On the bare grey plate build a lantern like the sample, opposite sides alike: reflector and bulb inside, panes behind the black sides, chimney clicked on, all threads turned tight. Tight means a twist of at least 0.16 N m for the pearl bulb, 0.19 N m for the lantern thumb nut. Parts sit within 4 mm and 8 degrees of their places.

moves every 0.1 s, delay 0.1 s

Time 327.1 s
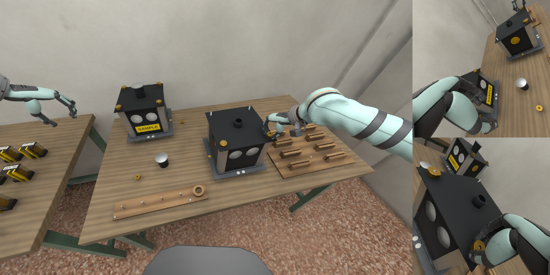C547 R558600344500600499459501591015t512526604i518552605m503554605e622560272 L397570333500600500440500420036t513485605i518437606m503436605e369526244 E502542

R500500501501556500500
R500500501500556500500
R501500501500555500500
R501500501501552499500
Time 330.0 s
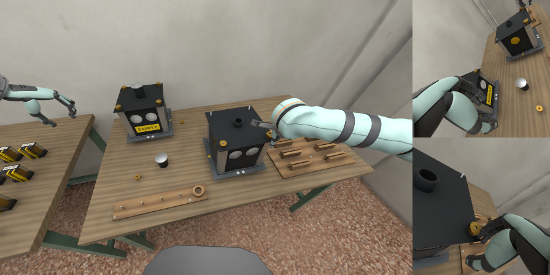C547 R559600336500600500553500585033t513517604i517562605m504562605e613553283 L397569332500600500440500420036t513485605i518437606m503436605e369526243 E502542

R487499500500487500500
R486499504500486500500i501499500
R487500506500486500500i501502500
R488500509500485501500i501503500
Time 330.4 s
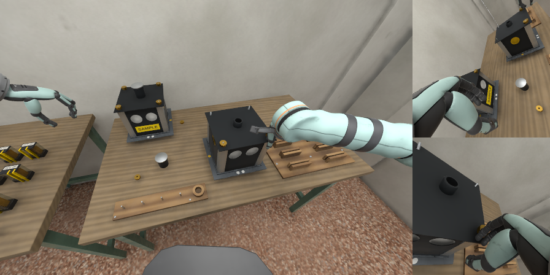C547 R554600336501600501536499593028t513517604i517558605m502556604e614555283 L397569333500600500440500420036t513485605i518437606m503436605e369527244 E502542

R491502513499485501500i500503500m502508502e499513499
R498502514499486500500m501510503
R508502512499486500500m501511503
R516500508500486501500
